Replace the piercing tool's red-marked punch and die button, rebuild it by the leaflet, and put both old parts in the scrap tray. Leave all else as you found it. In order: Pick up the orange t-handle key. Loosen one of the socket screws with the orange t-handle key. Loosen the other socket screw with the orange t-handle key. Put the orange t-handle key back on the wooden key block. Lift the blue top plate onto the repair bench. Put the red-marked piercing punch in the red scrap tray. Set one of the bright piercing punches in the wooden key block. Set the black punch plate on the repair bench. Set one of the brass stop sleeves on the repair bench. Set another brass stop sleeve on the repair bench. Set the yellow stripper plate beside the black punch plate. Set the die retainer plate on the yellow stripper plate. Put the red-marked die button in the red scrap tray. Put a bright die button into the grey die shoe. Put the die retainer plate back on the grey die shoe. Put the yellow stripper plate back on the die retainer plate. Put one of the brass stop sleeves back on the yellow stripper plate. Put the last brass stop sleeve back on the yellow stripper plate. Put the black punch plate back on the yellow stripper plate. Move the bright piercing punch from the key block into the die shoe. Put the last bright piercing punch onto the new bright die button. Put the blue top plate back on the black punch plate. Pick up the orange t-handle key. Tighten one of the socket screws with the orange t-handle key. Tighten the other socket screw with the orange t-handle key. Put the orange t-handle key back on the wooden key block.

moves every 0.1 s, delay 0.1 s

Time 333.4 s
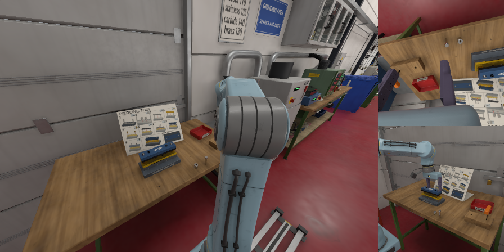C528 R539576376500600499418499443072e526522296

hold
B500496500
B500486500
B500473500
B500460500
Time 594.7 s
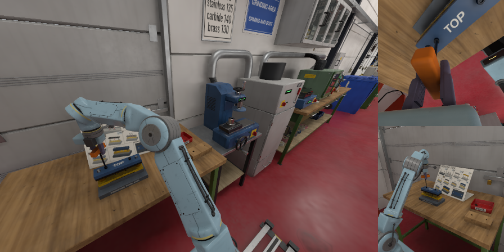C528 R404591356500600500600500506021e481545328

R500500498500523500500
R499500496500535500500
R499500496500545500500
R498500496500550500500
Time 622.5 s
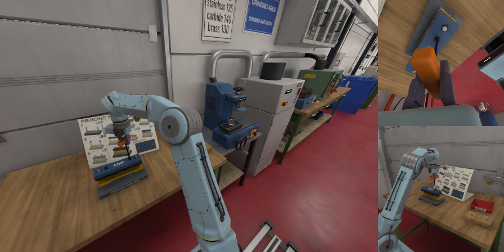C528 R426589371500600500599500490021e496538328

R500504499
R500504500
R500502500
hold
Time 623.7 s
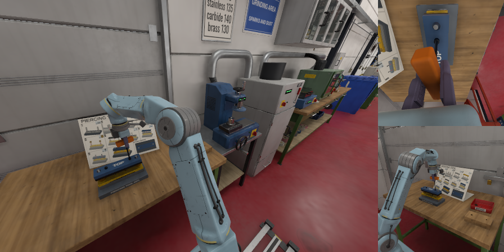C528 R426591369500600500565500424021e494537325

R496500498500551500500
R495500499500551500500
R495500499500551500500
R495500500500552501500
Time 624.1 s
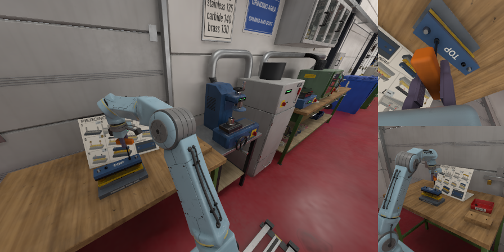C528 R424591368500600500493500400021e491536321

R495500501500553501500
R496500502500553501500
R496500503500553501500
R497500504499553501500
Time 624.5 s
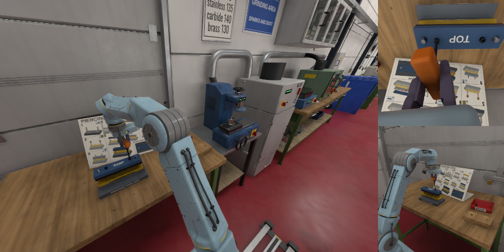C528 R422591368500600500431500428021e487537319

R498500505499553501500e493503501
R498500505500553500500e494503500
R499500505500553500500
R501500505500553501500
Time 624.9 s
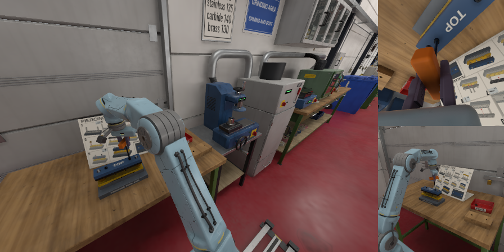C528 R421591371501600500401501510021e484538318

R502500504500553501500
R502500504500553501500
R503500503500553500500
R504500503500553501500
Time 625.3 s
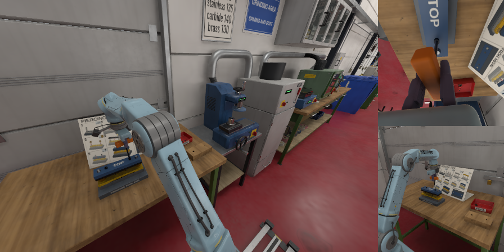C528 R422591372500600500438500578021e481538316

R505500502499553501500
R505500501499553501500
R505500500500551500500
R504500499500549500500
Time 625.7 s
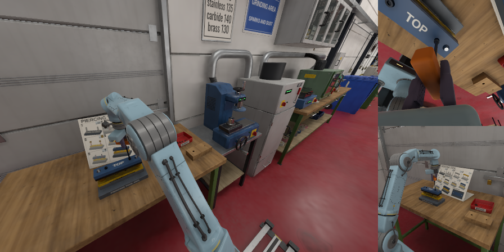C528 R424591373500600500503500600021e479538313

R504500499500540500500
R502500499500527500500
R501499499500513500500
R500499500500500500500
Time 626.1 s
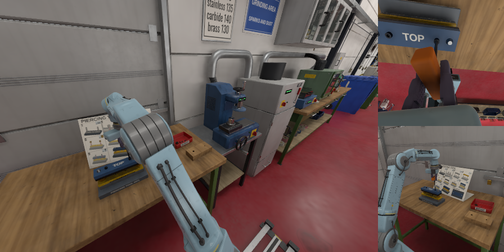C528 R425591373500600500561500579021e477538310

R500496500500494500500
R500493500500494500500
R499493501500488500500
R498496501500476500500
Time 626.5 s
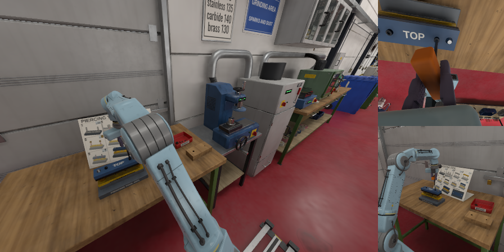C528 R425589373500600500554500584021e478537310

R497500501500464500500
R496500500500454499500
R495500500500449499500
R495500499500447499500
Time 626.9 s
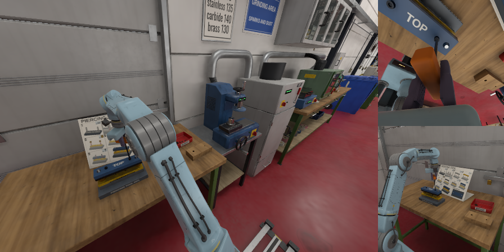C528 R423589373500600500498500600021e479538313

R496500498500446499500
R496500496500446500500
R496500496500446500500
R498500496500446499500
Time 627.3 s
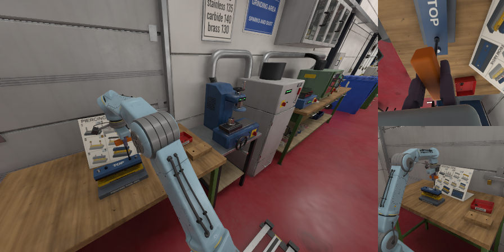C528 R422589372500600500433500574021e481538315

R499500495500445499500e508499507
R500500495500446499500
R501499495500446500500
R501500495500448500500
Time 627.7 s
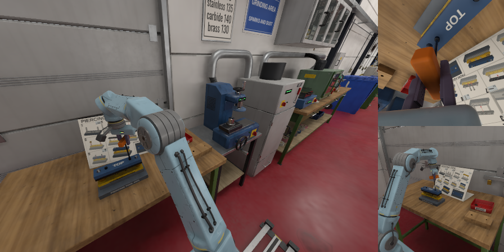C528 R421589370500600500400500500021e484538318

R502500496501447500500
R503500497501448499500
R504500497501448499500
R504500498500449500500
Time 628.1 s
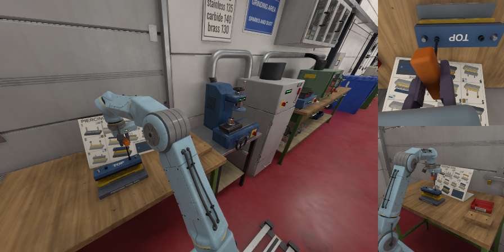C528 R422589368500600500430500428021e487537319

R505499499500449500500
R505500500500448499500
R505500500500449499500
R504500502500449500500
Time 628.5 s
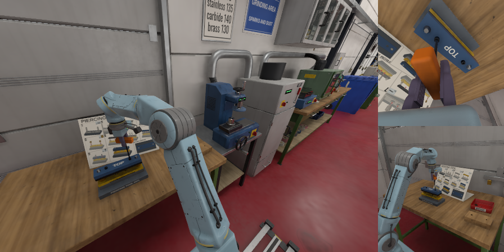C528 R424589368500600500511500401021e491536321

R504500503500450500500
R504500503500451500500e509503510
R503500503500450500500
R502499504500454500500
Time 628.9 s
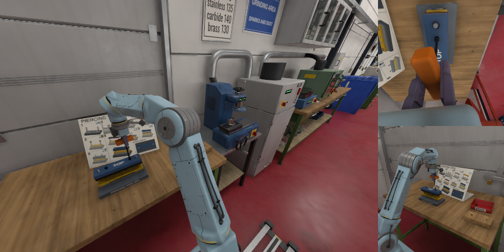C528 R426589369500600500577500436021e494537324

R501500503500458500500
R501501503500469500500
R500501502500480500500
R500502501500490500500
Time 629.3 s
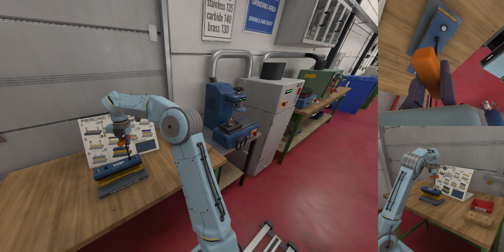C528 R427589371500600500599500486021e496538327

R500504501
R500504500500499500500
R500504499
hold
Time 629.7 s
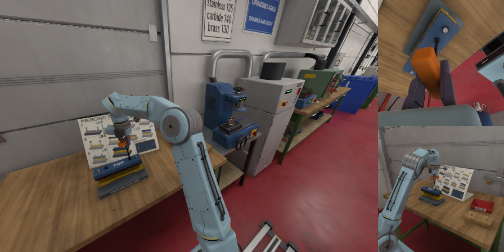C528 R427590371500600500600500492021e496538328

R500501500
hold
hold
R500500499500511500500
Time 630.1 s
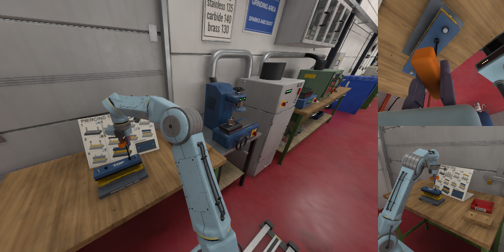C528 R427591371500600500600500492021e496538328

R500500498500523500500
R499500496500535500500
R498500496500545500500
R498500496500550500500
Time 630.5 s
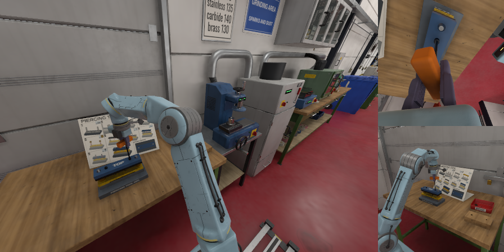C528 R426591370500600500588500453021e496538326

R497500496500550500500
R496500497500550500500
R496500498500550500500
R496500499500551501500
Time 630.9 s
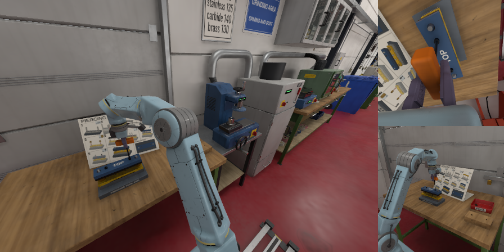C528 R425591368500600500532500405021e493536323

R495500499500552501500
R495500500500553500500
R495500501500552500500e493502499
R496500502500552501500e493502499
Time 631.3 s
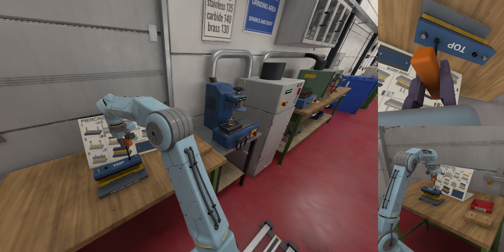C528 R423591368500600500455501411021e489536320

R496500503499553501500e492502498
R497500504499553500500
R498500504499554500500
R499500504500553501500
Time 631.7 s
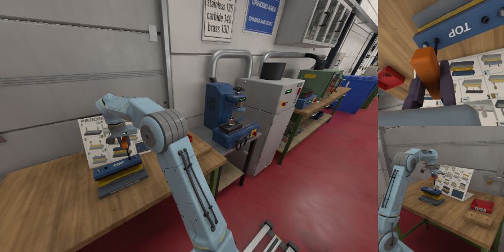C528 R421591370500600500404500471021e486537319

R500500504500552501500
R500500505499553500500
R501500505499553500500
R502500504500553501500
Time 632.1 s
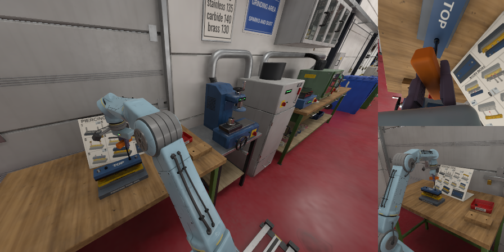C528 R421591372500600500412501548021e482538317

R504500503500553501500
R504500503500553501500
R504500502500552500500
R505500501500552500500
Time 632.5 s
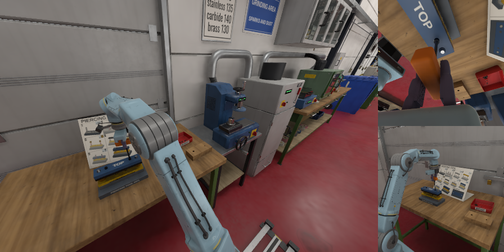C528 R423591373500600500475500597021e480538315

R505500500500551501500
R505500499500548501500
R503500499500539500500
R502500499500527500500
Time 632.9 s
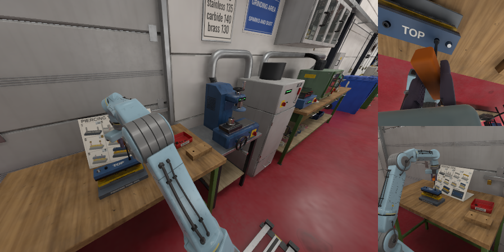C528 R425591373500600500540500592021e478538311

R501499499500513500500
R500499500500500500500
R500496500500494500500
R500493500500494500500
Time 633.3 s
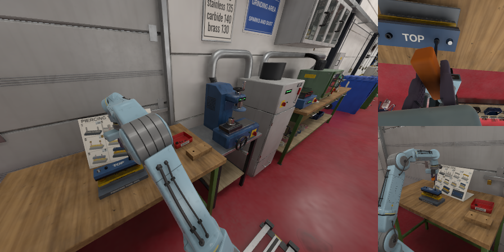C528 R425591373500600500559500581021e477538310

R499493501500488500500
R498497501500476500500
R497499501500463500500
R496499501500455499500
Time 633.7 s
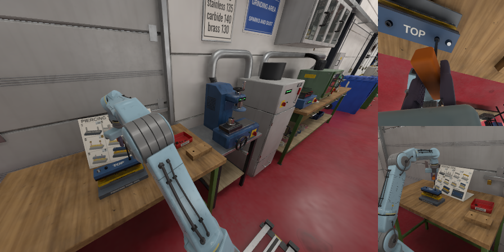C528 R424589373500600500534500594021e478538311

R495500500500450499500
R495501499500447499500
R496500497500446499500
R496500497500446499500
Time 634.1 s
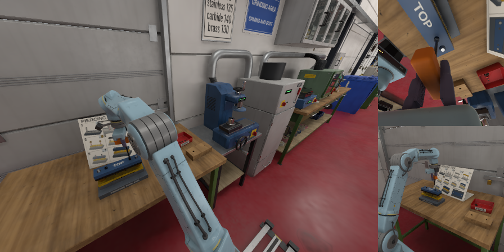C528 R422589373500600500458500591021e479538314

R497500496500446500500e508500508
R498500496500446500500e509499507
R499499495500446499500e507499505
R499500494500445499500
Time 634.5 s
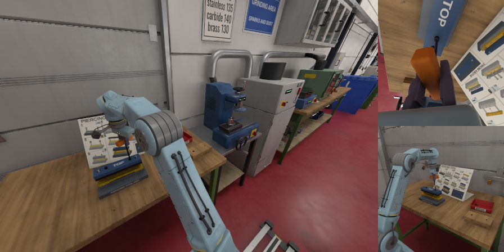C528 R421589371500600500405500531021e482538317

R501500495500447499500
R502500496501447500500
R502499496500448500500
R503499496500448499500
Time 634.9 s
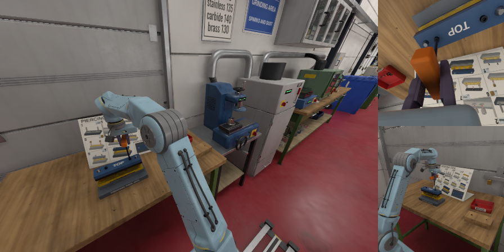C528 R422589369500600500412500453021e486537319

R503500497500448500500
R504500498501448500500
R506500499501448500500
R505500500500448499500
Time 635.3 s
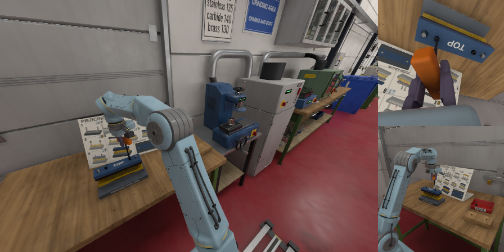C528 R423589368500600500472500404021e489536320

R505500501500448499500
R504500502500450500500
R504500502500450500500
R503500503500451500500
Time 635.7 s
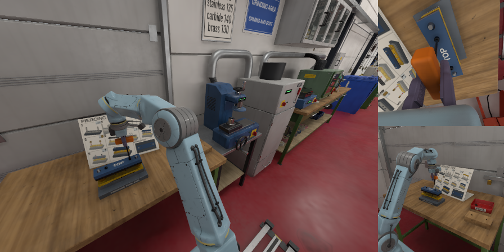C528 R425589368500600500548500412021e493536322

R503500504500451500500e508503511
R503500504500453500500
R502500504500458500500
R500500502500469500500
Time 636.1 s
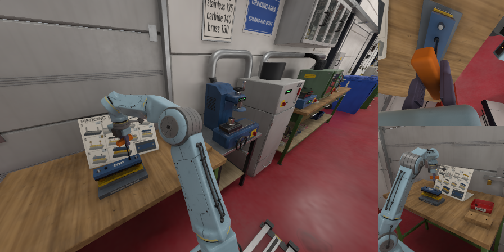C528 R427589370500600500594500465021e496537326

R500501502500480500500
R500503501500490500500
R500504500500496500500
R500504500
